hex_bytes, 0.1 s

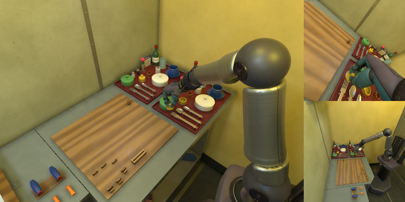R 90 625 677, 0 100 0, -74 0 67, 6, tips 15 33 124, 24 53 126, 6 54 125, -9 41 58, -21 41 52. Base. Camera 707, 0 67 74, 100 -1 0

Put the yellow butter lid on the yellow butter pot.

6CC80B80A803802813FFF8008008007FB7F18018008008007F48067F3800800800800800800
